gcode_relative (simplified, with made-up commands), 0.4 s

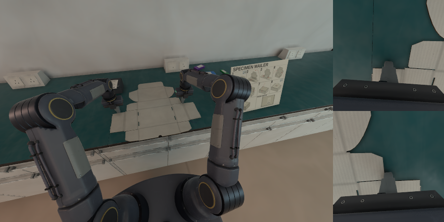R 608 -247 13, 10 -1 -99, 0 -100 1, 0. L 601 203 13, 9 -2 -100, 1 -100 2, 0. Base. Camera 50 -17 573, 65 -13 -75, -20 -98 0

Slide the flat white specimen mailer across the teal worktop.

T1 G91 G1 X-29.4 Y23.6 Z-1.0 A-0.1 B4.0 C-0.2 S0.4
T2 G91 G1 X-29.3 Y22.6 Z-0.9 A0.1 B3.2 C-0.2 S0.0
